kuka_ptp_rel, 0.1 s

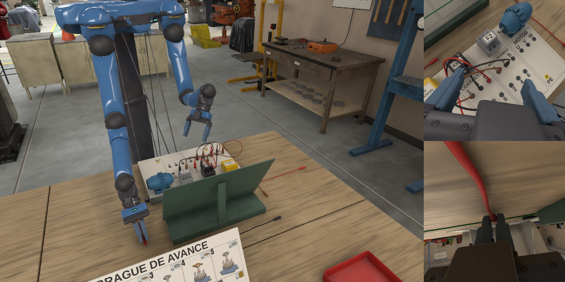R joints 28 29 44 22 -24 153, 689 -503 22, 75 -23 -62, 30 96 0, 10. L joints -21 19 102 30 -96 -44, 530 -74 213, 16 -59 -79, -97 -26 0, 94. Torso joints 786. Base. Camera 1352 -808 846, -60 62 -51, 73 69 -2

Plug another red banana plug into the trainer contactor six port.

R: PTP_REL {A1 0.24, A2 -0.92, A3 4.50, A4 -0.65, A5 -3.04, A6 -1.07}
R: GRIP(0.0)
